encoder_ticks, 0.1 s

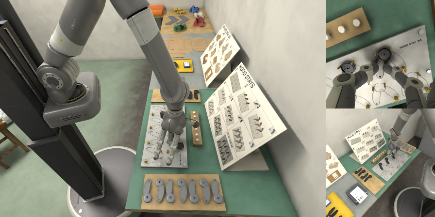R joints 13 36 -17 121 10 31 82, 454 -221 839, -2 -3 -100, -68 -73 3, 7, tips 0 -16 176, 30 125 157, 0 14 178, -30 124 158. Torso joints 771. Base. Camera 307 -674 1485, 16 71 -68, 96 -27 -6
2201,2453,1856,3420,2162,2399,2980,7,0,-16,176,30,125,157,0,14,178,-30,124,158,771,0,0,2048

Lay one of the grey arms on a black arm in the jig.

2195,2436,1847,3423,2152,2414,2979,8,0,-16,176,30,125,157,0,14,178,-30,124,157,771,0,0,2048
